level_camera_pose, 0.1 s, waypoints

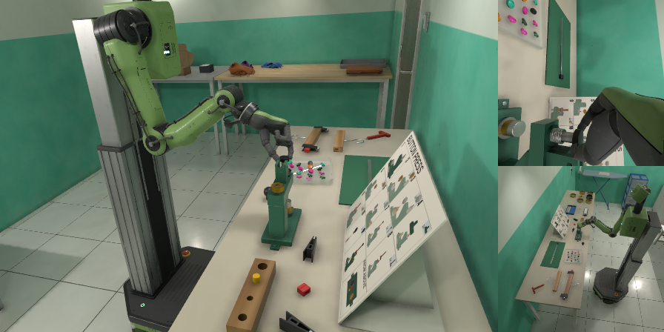R 73 374 891, 25 71 -66, 94 0 35, 12, tips 14 28 124, 15 65 125, 7 45 62, -10 43 56. Base. Camera 574, -2 41 91, 100 6 0
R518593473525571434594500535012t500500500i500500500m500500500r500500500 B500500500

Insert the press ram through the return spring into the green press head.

R518599473526570434593500536000t500513497i502487496r500499501
